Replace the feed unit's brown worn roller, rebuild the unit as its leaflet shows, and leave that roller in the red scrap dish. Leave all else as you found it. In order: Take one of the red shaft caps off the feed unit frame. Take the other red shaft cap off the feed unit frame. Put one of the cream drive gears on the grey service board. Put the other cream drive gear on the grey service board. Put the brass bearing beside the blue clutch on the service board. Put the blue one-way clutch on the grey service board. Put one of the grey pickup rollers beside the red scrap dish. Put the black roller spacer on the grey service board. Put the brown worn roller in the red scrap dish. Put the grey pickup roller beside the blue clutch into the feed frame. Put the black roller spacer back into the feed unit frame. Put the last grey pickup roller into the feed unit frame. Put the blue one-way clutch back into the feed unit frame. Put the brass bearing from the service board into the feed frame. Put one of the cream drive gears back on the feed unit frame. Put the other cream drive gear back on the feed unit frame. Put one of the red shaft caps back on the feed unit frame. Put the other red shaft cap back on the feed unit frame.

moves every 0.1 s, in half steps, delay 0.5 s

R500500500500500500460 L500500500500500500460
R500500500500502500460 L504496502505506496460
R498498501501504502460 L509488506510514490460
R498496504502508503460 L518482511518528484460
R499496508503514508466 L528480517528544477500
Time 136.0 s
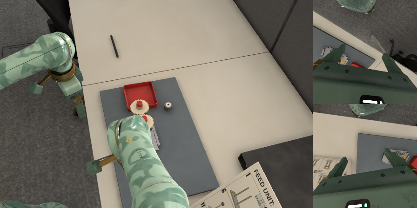C554 R493678318500600499443501582110e505583259 L444678379500600500442500581110e380629346

R501496512504522509500 L532480519535556474500
R501494514506528511500 L533484518540562473500
R499492516506534515500 L534488515542566473500
R499490518508538517500 L535490514544566472500
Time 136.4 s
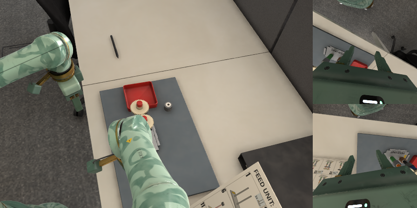C554 R493678318499600500446499584035e505583259 L446676380507599508451497587033e376629348

R501490522509538518500 L536490511547566472500
R501490522509540518500 L534490509550564473500
R501490522508540517500 L532490509551564474500
R501490522509540516500 L532488506552562476500
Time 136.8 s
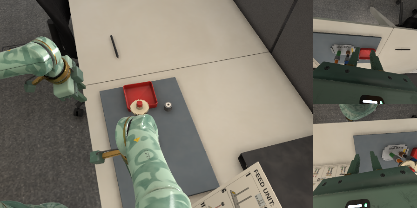C554 R493676321490599505464492593031e505585257 L454673384533591527491475596032e364627362

R502490523510540517500 L531488504552562476500
R502490523509540518500 L530486500553562477500
R504490522509540518500 L529486498556562481500
R504490522509542518500 L528486497557562482500
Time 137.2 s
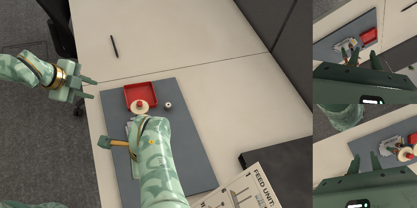C554 R494674326481597515495484599031e504588254 L461671387563570533527441576032e355622375

R504490522508542517500 L528486497558560484500
R502490523509540516500 L526486495559560488500
R502490523510540517500 L526488495560560493500
R505488524510540517500 L524490495560560493500
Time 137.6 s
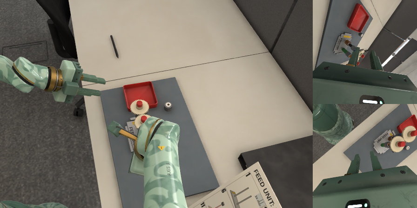C554 R494672331475592528527479594031e503591250 L467669387585548522541414529032e354617383

R506488521509540518500 L524492495560560493500
R506490521509540518500 L522494493558558494500
R505490524508540517500 L521494494558560494500
R505488524509540516500 L521496494556562495500
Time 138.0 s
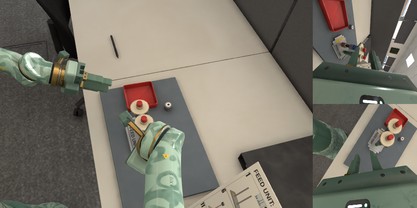C554 R495670336474587542558479579031e501595247 L473666386593536498534410472032e357615387

R507488522510540517500 L519496496554562495500
R507488520509540518500 L516496495554564495500
R507490520508538517500 L515498496555564493500
R506492518508534514500 L516498501555564496500
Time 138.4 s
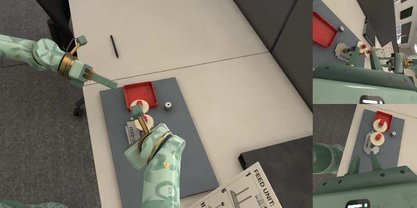C554 R496668341478581555581484556031e498599244 L478665385588538473506433426032e364615389

R505492514506530511500 L516500501552562499500
R506492511504524509500 L514500502547556499500
R503494508505516506500 L511500502537544500500
R501498504502510503500 L507498502526530501500
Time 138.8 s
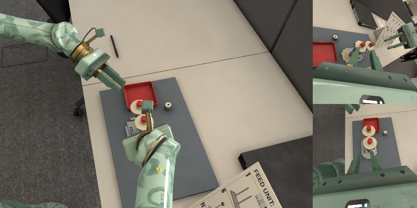C554 R498666346486575565595493529031e495603242 L482665384572550452465467412032e378608395

R500498503501506502500 L503498500513516500500
L501500502506506501500
L500500500
hold
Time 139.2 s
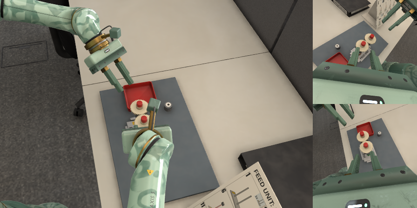C554 R499665348492571570599500511031e492606241 L485665385551567447431496428032e392600398

hold
hold
hold
hold
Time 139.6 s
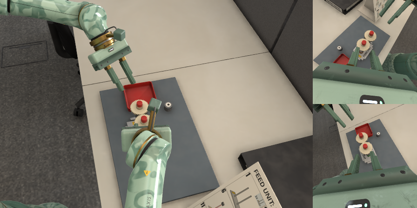C554 R499664349494571570600500509031e491606241 L485665385547571447425500433032e395598398

hold
Re500510497 L499498498e496504505
R500498500 Le494508509
hold
Re505510496 Le494508509
Re506514495 L500498500e491512512
R499498498e508516494 Le492516513
Re511514494 L500496500e492514513
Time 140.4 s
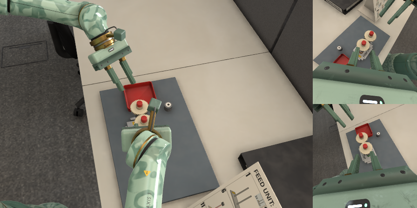C554 R499665349494571570600500509031e491608241 L485665385547571447426500433032e394599399

Re511518494 Le491516514
Re509520496 Le492516516
Re512520496 Le492518516
Re512522496 Le492520516
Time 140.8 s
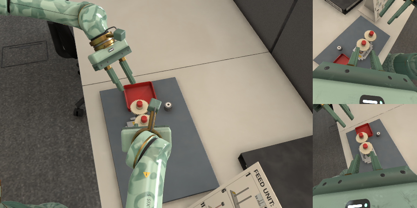C554 R499664349494571570600500509031e493611240 L485664385547571448426500433032e393601401

Re512524496 Le492520516
Re515524496 Le493520518
Re515524496 L499496498e493522518
Re515526496 Le493524518
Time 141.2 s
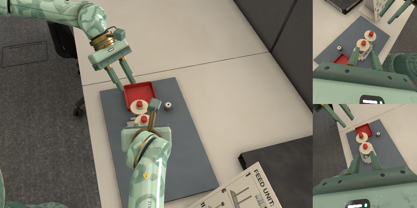C554 R499664349494571570600500508031e495615239 L485664385547571448426500433032e391605405

R499498498e516526498 L500498500499502498500e493524518
Re517528500 Le494524519
Re517528500 L499498498e494526519
Re518528501 Le495526516
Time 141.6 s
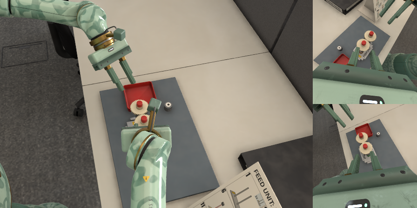C554 R499664349494571570600500509031e498620238 L485664385547571448426500433032e389609408

Re518526501 Le498526517
Re518528501 Le498524517
Re518528504 Le498524517
Re518528504 Le499526516
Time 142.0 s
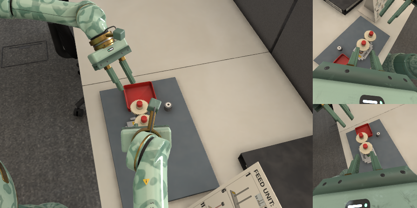C554 R499664349494571570600500508031e502626238 L485664385547571447425500433032e388615412

Re518526504 Le499526516
Re519526506 Le499526516
Re519526506 L497498500e499526516
Re519526506 Le501526514
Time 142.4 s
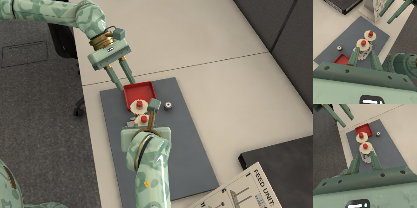C554 R499664349494571570600500508031e506632238 L485664385547571447425500433032e388620416

R499498498e520526507 Le504524515
Re520526507 L500500500e504526515
Re520526510 Le504526515
R498500501e520524510 Le505526514
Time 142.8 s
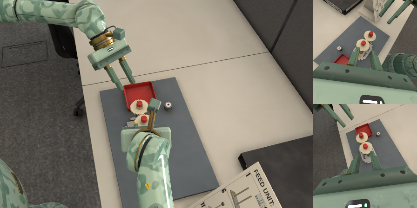C554 R499664349494571570600500508031e509636239 L485664385547571447425500433032e388624418

Re520524510 Le505526514
Re521524512 Le505526514
Re521524512 L499500498e506526515
Re522524513 Le506526515
